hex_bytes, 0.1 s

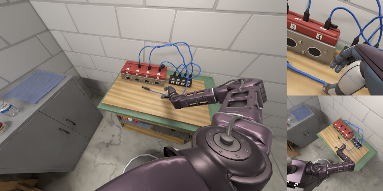R 159 561 460, -29 86 42, 33 -32 89, 31, tips 13 18 104, 20 61 106, 5 61 105, -8 33 56, -18 32 50. Base. Head -25 52. Camera 644, 0 79 61, 100 0 0

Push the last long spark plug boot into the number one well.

7F17CF8187EF83F8689D3800800800800800800800800800800800800800800800800800800800800
